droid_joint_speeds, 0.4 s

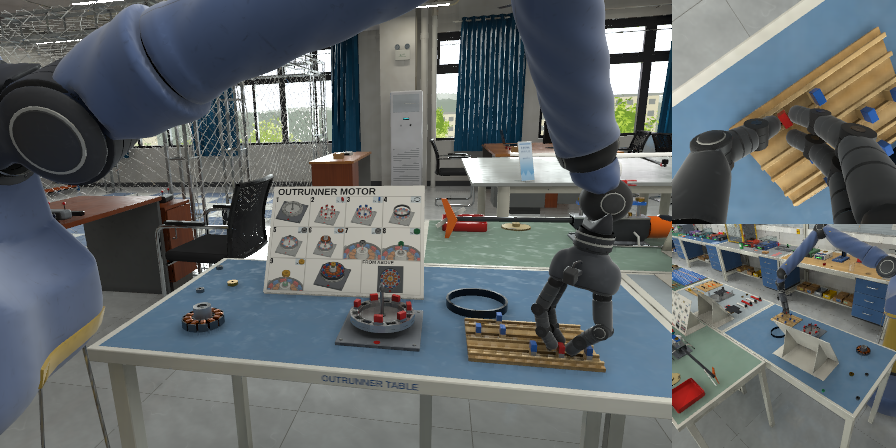R joints 22 115 -69 90 -45 32 37, 273 -960 33, 3 16 -99, 73 68 13, 7, tips 0 -15 177, 15 15 178, -15 14 178. Torso joints 656. Base. Camera -493 -601 441, 97 6 -23, 6 -100 -4

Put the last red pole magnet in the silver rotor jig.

[0.00, -0.01, 0.00, -0.01, 0.00, 0.00, 0.00, 1.00, 0.000, 0.007, -0.001, 0.000, -0.005, 0.000, 0.000, -0.013, 0.000, 0.000, 0.000, 0.000, 0.000]
